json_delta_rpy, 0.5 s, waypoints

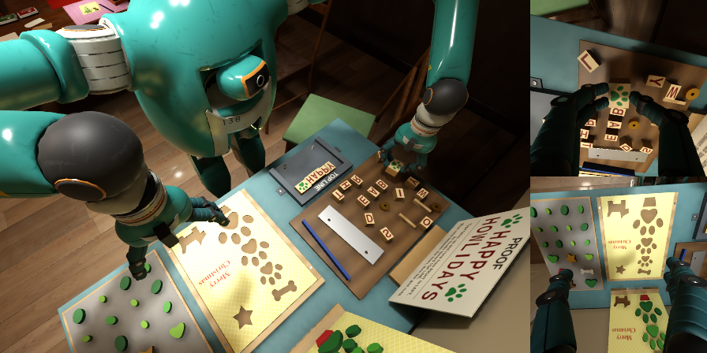R 372 -289 265, 0 0 -100, 0 100 0, 126, tips 0 -75 146, 12 74 147, -12 74 147. L 469 273 74, 0 0 -100, 99 15 0, 26, tips 0 23 145, 12 -21 147, -12 -20 147. Base. Camera 561 -256 664, -43 32 -85, 63 78 -3

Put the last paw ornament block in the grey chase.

{"right": {"position": {"x": 0.0, "y": 0.0, "z": -0.2}}, "left": {"position": {"x": -77.8, "y": -50.7, "z": 12.3}, "rotation": {"roll": -0.3, "pitch": 0.2, "yaw": -5.3}, "grip": 0.09, "thumb": {"thumb_x": 0.0, "thumb_y": -4.7, "thumb_z": -1.4}, "index": {"index_x": 0.0, "index_y": 3.8, "index_z": -0.8}, "middle": {"middle_x": 0.0, "middle_y": 4.8, "middle_z": -1.3}}, "base": {"forward": -0.1, "left": 0.0, "turn_left": 0.0}}
